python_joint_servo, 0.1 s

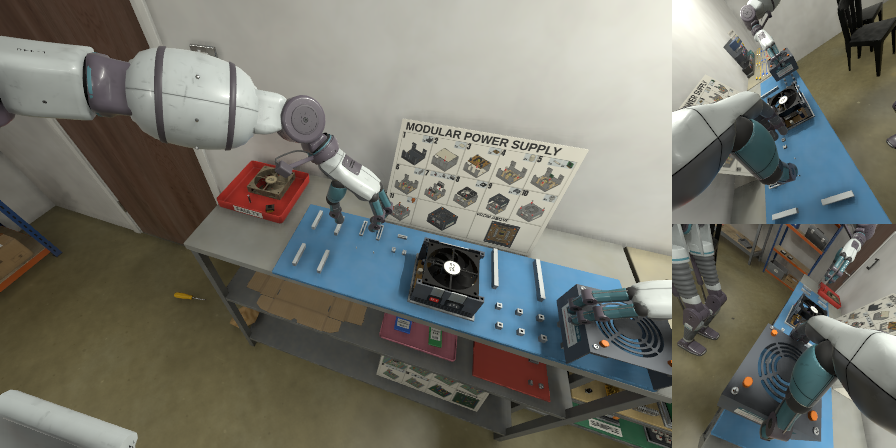R joints 36 82 -38 103 117 -67 -80, 496 -466 958, 0 1 -100, 7 100 1, 119, tips 22 -26 145, 30 141 147, 5 140 148. L joints 112 49 -114 110 118 -40 -48, 587 85 1027, 1 -4 -100, 0 100 -4, 57, tips 21 -19 153, 30 -97 154, 6 -97 155. Torso joints 541. Base. Head 14 48. Camera 142 18 1517, 64 17 -75, 25 -97 0
right.servo_j([0.634, 1.428, -0.665, 1.790, 2.043, -1.166, -1.398])
right.gripper.move(0.119)
right.move_thumb(0.022, -0.026, 0.145)
right.move_index(0.030, 0.141, 0.147)
right.move_middle(0.005, 0.140, 0.148)
left.servo_j([1.946, 0.857, -1.998, 1.916, 2.067, -0.692, -0.837])
left.gripper.move(0.057)
left.move_thumb(0.021, -0.019, 0.153)
left.move_index(0.030, -0.097, 0.154)
left.move_middle(0.006, -0.097, 0.155)
torso.move(0.541)
base.move(0.000, 0.000, 0.000)
head.move(0.250, 0.843)

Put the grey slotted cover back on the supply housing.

right.servo_j([0.684, 1.436, -0.638, 1.822, 2.053, -1.218, -1.331])
right.move_thumb(0.022, -0.005, 0.152)
right.move_index(0.029, 0.121, 0.153)
right.move_middle(0.005, 0.131, 0.150)
left.servo_j([1.973, 0.944, -1.987, 1.935, 2.105, -0.761, -0.896])
left.gripper.move(0.058)
left.move_index(0.030, -0.097, 0.155)
